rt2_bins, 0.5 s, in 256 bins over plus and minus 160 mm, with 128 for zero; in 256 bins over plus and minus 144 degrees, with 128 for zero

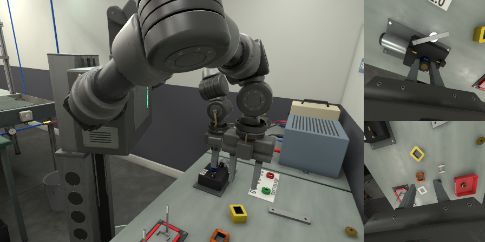R 467 -306 177, 0 0 -100, 90 -43 0, 44. L 424 -56 86, 0 0 -100, -26 -97 0, 26. Base. Camera 340 -760 466, -6 95 -30, 100 8 4

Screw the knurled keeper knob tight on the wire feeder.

0 128 128 128 128 128 128 152 128 129 128 128 128 128 140 128 128 128
